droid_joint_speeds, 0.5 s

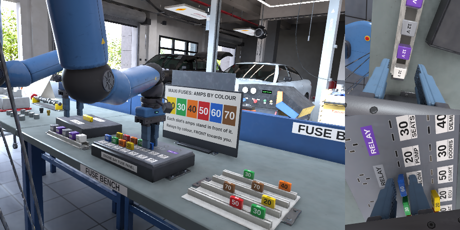R joints -24 7 91 0 -98 -68, 446 -54 932, 0 0 -100, -100 -3 0, 24. L joints 17 -8 117 0 -109 -106, 364 306 984, 0 0 -100, 100 3 0, 44. Torso joints 839. Base. Camera -115 -656 1176, 73 66 -18, 68 -73 5

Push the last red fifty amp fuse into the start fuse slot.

[0.19, -0.11, 0.34, 0.00, -0.23, -0.19, 0.75, 0.00, -0.01, 0.01, 0.00, 0.00, 0.00, 0.54, 0.000, 0.000, 0.000, 0.000]
